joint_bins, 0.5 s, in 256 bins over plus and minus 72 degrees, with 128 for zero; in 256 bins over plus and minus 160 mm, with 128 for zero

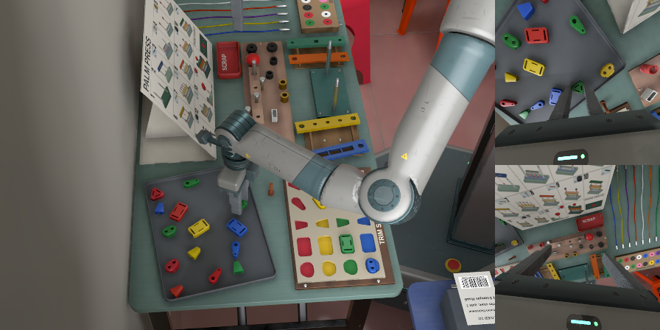R joints 90 4 -100 84 -89 80 -100, 596 85 977, 0 0 -100, 0 -100 0, 128. L joints 11 51 -21 97 51 -88 17, 484 487 742, 0 0 -100, -3 -100 0, 30. Torso joints 784. Camera 170 1288 2029, 21 -57 -80, -95 -32 -2

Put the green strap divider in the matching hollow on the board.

128 128 128 128 128 128 128 255 129 132 131 137 133 121 133 52 128
